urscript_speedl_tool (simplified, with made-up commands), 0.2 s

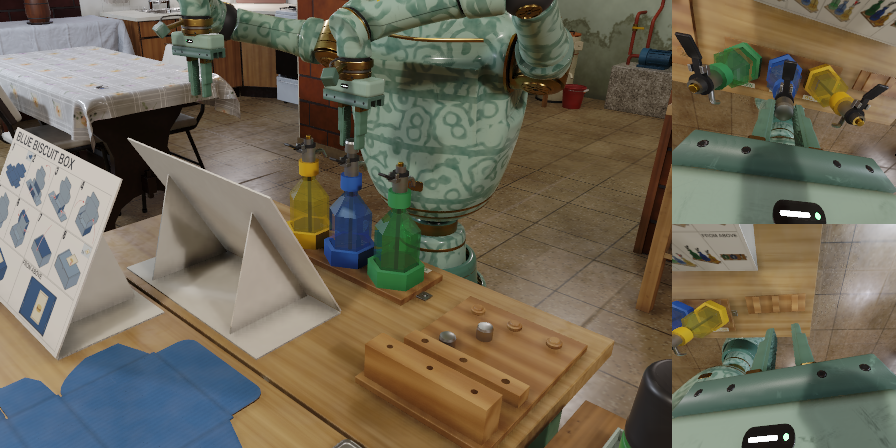R -293 281 1316, -1 100 -1, -85 -1 53, 22. L 32 327 1096, -1 100 0, -72 -1 70, 26. Base. Camera 590, 0 42 91, 100 -1 0

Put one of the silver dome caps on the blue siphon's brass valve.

right: speedl(in_tool([0.000, 0.000, 0.000, 0.00, 0.00, 0.00]), a=5)
right: rq_move(205)
left: speedl(in_tool([-0.013, 0.000, 0.001, 0.00, 0.00, 0.00]), a=5)
left: rq_move(255)
set_base([0.000, 0.000, 0.00])
